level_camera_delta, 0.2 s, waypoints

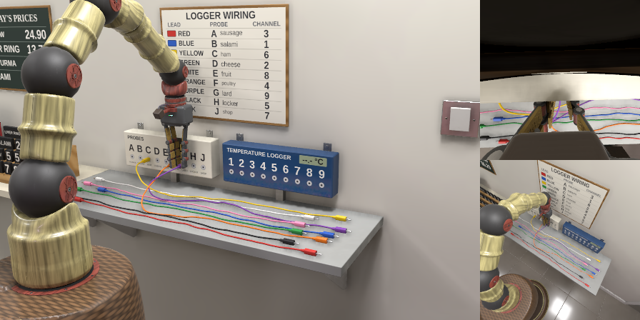R -200 452 1573, 0 100 1, 87 0 -50, 22. Base. Camera 549, -1 28 96, 100 3 0

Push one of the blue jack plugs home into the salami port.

R496493497500499500500 B500500500
